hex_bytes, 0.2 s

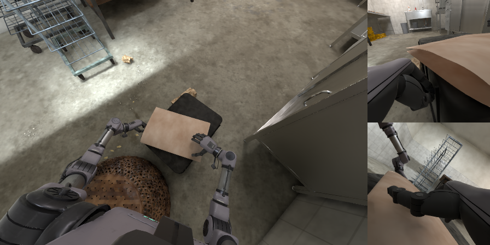R 83 796 175, -48 78 40, -60 -62 50, 35, tips 99 30 87, 24 81 125, 5 80 125, -13 77 121, -31 61 110. L -283 883 280, 49 85 -21, -58 13 -80, 0, tips 14 -42 122, 21 -51 125, 5 -50 126, -11 -50 121, -29 -52 109. Base. Head 20 69. Camera 1118, 0 93 36, 100 0 0

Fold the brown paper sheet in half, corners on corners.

800800800800800800A1F80080080080080080080080080080080080080080080088483C84A800800800FFF800800800800800800800800800800800800800800800800800800800800
